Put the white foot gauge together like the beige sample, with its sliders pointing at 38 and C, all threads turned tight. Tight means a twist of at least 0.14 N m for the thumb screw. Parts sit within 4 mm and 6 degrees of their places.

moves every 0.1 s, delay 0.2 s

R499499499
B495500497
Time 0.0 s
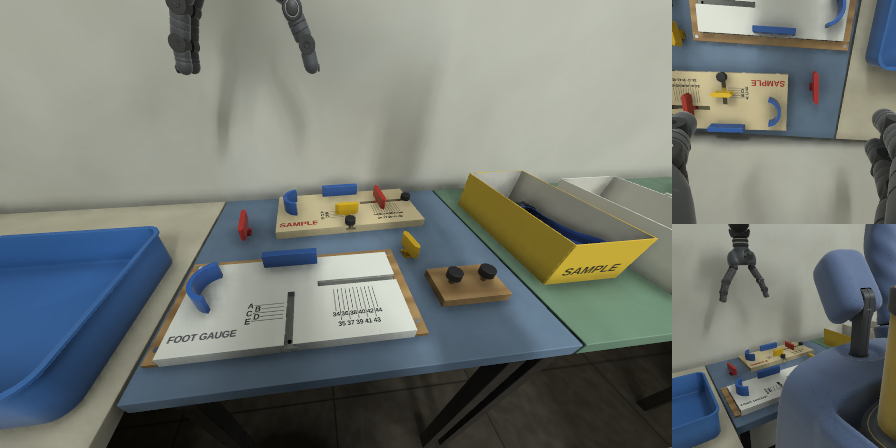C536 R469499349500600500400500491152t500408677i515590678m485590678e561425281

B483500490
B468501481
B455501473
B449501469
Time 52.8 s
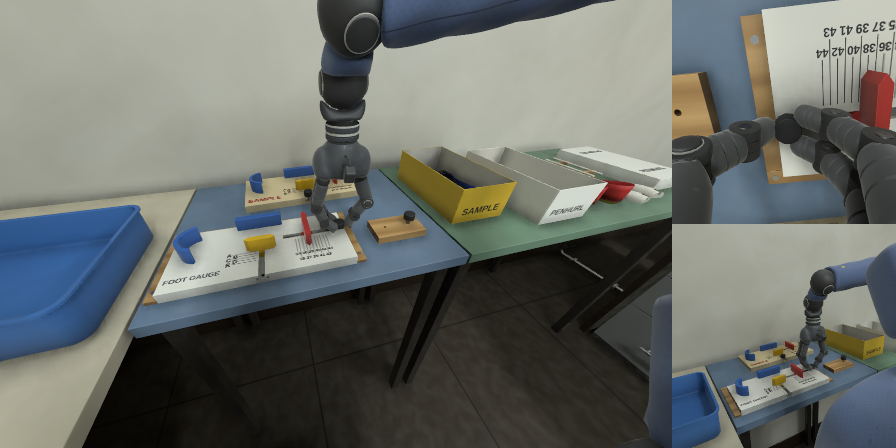C536 R504573349500600500400500502013t500482676i515518677m485517677e611469327

R498498498500546500500t500514494i500490496m500489496e500504503
R498498498500537500500t500505498i500496499m500496499e499493494
R499498498500527500500t500499500i500501500m500501500e498489490
R499498498500515500500t500498500i500502500m500502500
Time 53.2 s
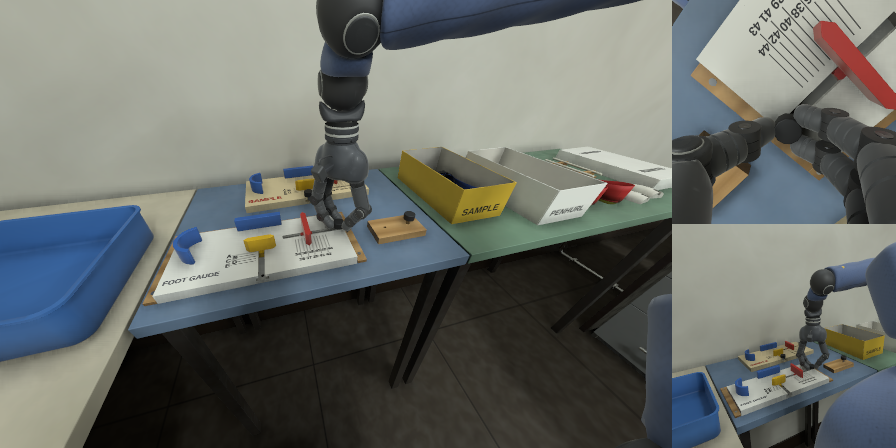C536 R504573348500600500430500571013t500482676i515518677m485517677e610469327

Rt500497500i500503500m500503500
hold
Ri500502500
hold
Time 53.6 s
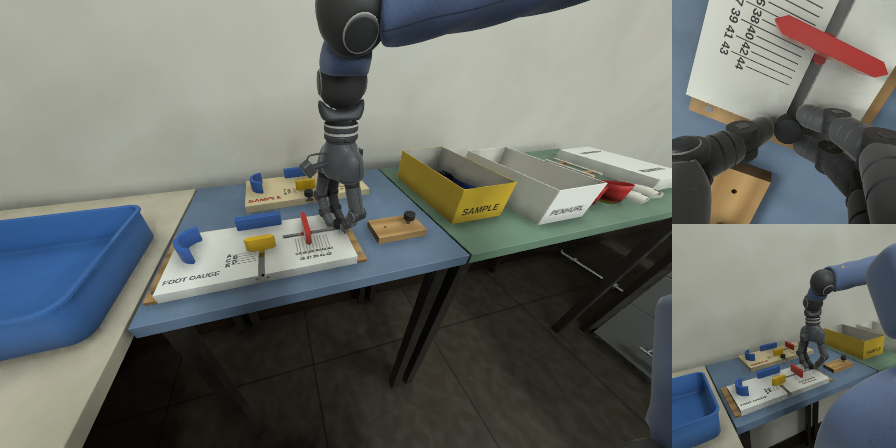C536 R504573348500600500444500583019t500479676i515521678m485520678e610467326

hold
R499499500500486500500
R500499500500472500500e501497497
R500498500500463500500t500499500m500501500
R500498499501457500500t500498500m500502500e501496495
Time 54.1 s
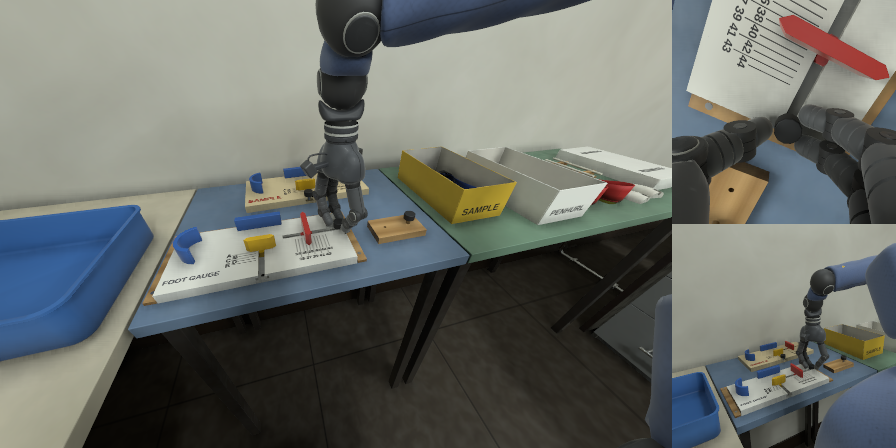C536 R504573348500600500437500578021t500478676i515522678m485521678e610467326

R500499500501455500500i500501500
R500498500500454500500e500496495
R499498501500454499500t500499500m500501500
R499498500501454500500t500499501e498495496
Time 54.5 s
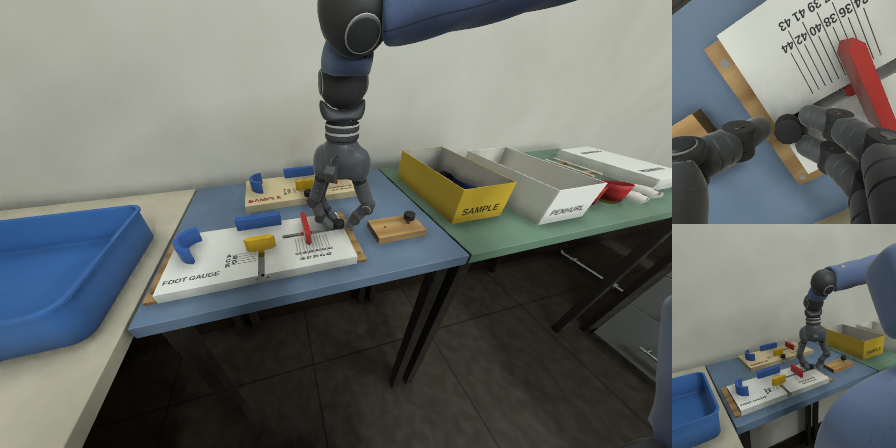C536 R504572348500600500402500518024t500476676i515523678m485523678e610464323

R499499500500453500500
R499498500500452500500e499495495
R498499501501452500500
R498498500501452500500e498495495
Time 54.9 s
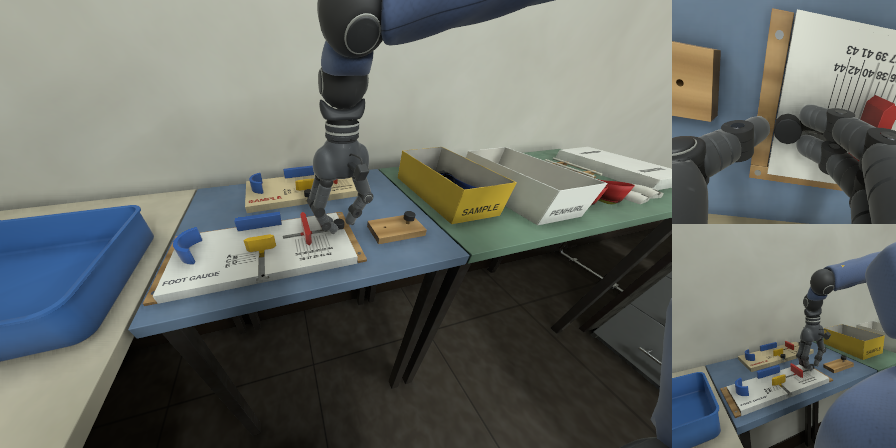C536 R504573349500600500410500457026t500475677i515523678m485523678e609463322

R498499500500453500500
R498498500500452500500e497494495
R498499500501452500500
R498498499501452500500e497494495
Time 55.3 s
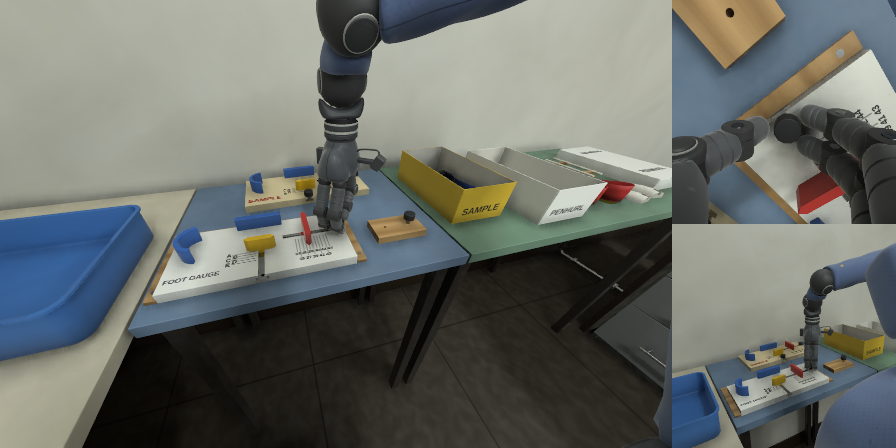C536 R504572350500600500470500405026t500475677i515523678m485523678e607459319

R498499498500452500500
R498499498500452500500e497494494
R498499499501452500500
R498498498501453500500e497494494
